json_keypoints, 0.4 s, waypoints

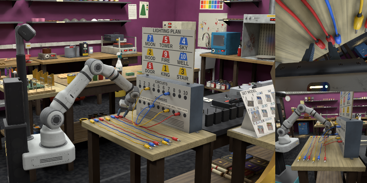R 597 249 874, -22 52 -83, -95 8 31, 37. Base. Camera -300 -2013 1587, 40 89 -22, 91 -41 0
{"arm": {"points": [623.5, 186.6, 973.0, 623.9, 246.3, 865.0, 569.6, 251.2, 882.7]}, "base": [0.0, 0.0, 0.000]}

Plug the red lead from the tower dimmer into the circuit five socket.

{"arm": {"points": [626.8, 186.8, 970.2, 627.3, 246.5, 862.2, 573.0, 251.3, 879.8]}, "base": [0.2, 0.0, 0.000]}
